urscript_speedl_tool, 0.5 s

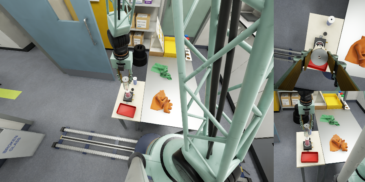R -90 579 456, -1 100 1, 99 1 -11, 55. Camera 870, 0 85 52, 100 0 0

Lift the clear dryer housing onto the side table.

speedl(in_tool([0.108, -0.042, 0.090, -0.01, 0.01, 0.04]), a=5)
rq_move(189)
